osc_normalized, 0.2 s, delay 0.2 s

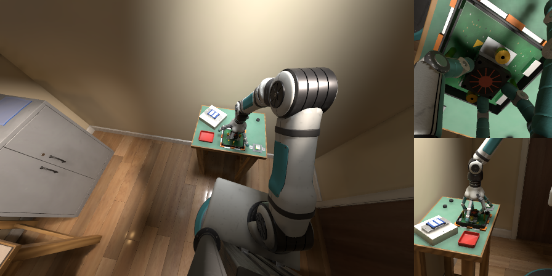R 528 185 56, 0 0 -100, 97 -26 0, 50, tips 0 -32 147, 101 -33 138, 20 27 147, -19 26 146, -105 -34 136. Camera 7 209 834, 48 16 -86, 31 -95 0

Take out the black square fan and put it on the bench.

[0.072, -0.114, 0.048, -0.001, -0.001, -0.045, 0.56, 0.000, 0.000, 0.000, 0.000, 0.000, 0.000, 0.000, 0.000, 0.000, 0.000, 0.000, 0.000, 0.000, 0.000, 0.000]
